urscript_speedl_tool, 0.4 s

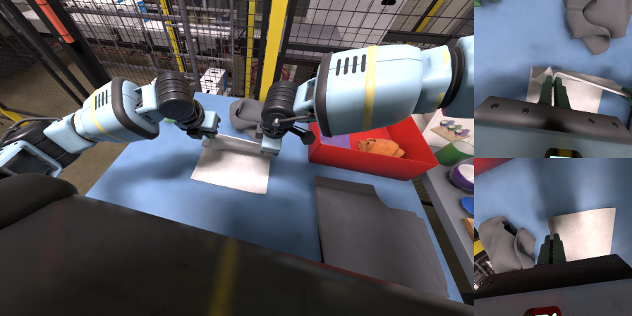R 103 400 327, 6 96 26, -22 27 -94, 3. L -89 385 369, 19 91 36, 96 -11 -25, 6. Base. Head 14 54. Camera 502, 0 81 58, 100 0 0

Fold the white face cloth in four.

speedl(in_tool([0.002, 0.088, 0.012, 0.05, 0.00, -0.02]), a=5) # right
rq_move(246) # right
speedl(in_tool([-0.097, 0.001, -0.003, 0.10, 0.11, 0.00]), a=5) # left
rq_move(238) # left
set_base([0.000, 0.000, 0.000])
set_head([0.00, 0.00])
